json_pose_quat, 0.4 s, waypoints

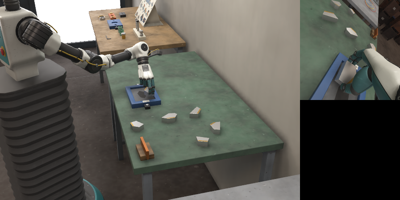R 544 -255 68, 0 0 -100, -43 -90 0, 58, tips 15 10 124, 24 83 125, 6 83 125, -10 43 56, -22 42 51. Base. Camera -508 -1566 918, 55 68 -48, 77 -64 -3
{"arm": {"position": [0.544, -0.255, 0.068], "rotation": [0.000, -0.976, 0.220, -0.001], "gripper": 0.058, "thumb": [0.015, 0.010, 0.124], "index": [0.024, 0.083, 0.125], "middle": [0.006, 0.083, 0.125], "ring": [-0.010, 0.043, 0.056], "little": [-0.022, 0.042, 0.051]}, "base": [0.000, 0.000, 0.000]}

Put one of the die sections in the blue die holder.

{"arm": {"position": [0.543, -0.255, 0.066], "rotation": [0.001, -0.975, 0.222, 0.001], "gripper": 0.044, "thumb": [0.017, 0.038, 0.119], "index": [0.023, 0.069, 0.123], "middle": [0.006, 0.069, 0.122], "little": [-0.021, 0.041, 0.052]}}
